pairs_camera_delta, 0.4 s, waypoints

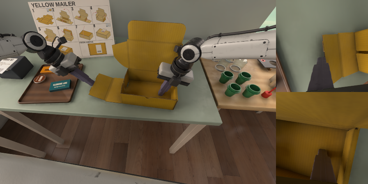R 111 3 589, -23 51 83, 96 25 11, 0. L -231 -46 604, 48 47 74, 88 -20 -44, 0. Base. Head 8 53. Camera 485, 0 -61 -79

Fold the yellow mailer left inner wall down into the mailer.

R: position x=-1 y=+6 z=+7 rotation rx=-0.1 ry=-0.1 rz=+0.1 grip=+1 | L: position x=+17 y=-19 z=-27 rotation rx=-1.6 ry=+6.5 rz=-2.4 grip=+1 | base forward=+0 left=+0 turn_left=+0.0 | head pan=-0.1 tilt=+0.0
